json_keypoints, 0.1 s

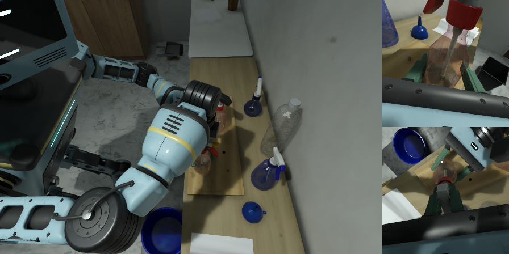R 571 -8 179, 0 0 -100, 30 95 0, 16. L 572 -11 67, 33 -91 -26, -94 -34 0, 63. Base. Camera 572 -330 720, -6 58 -81, 100 3 -5
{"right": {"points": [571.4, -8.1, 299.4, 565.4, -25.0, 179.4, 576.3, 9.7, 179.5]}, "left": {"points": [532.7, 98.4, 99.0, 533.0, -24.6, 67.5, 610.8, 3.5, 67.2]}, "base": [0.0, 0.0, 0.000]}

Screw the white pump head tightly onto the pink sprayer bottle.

{"right": {"points": [571.7, -7.4, 296.6, 563.7, -15.1, 176.7, 577.9, -0.3, 176.6]}, "left": {"points": [532.7, 98.3, 99.2, 535.5, -23.8, 67.6, 608.2, 2.5, 67.2]}, "base": [0.0, 0.1, 0.000]}
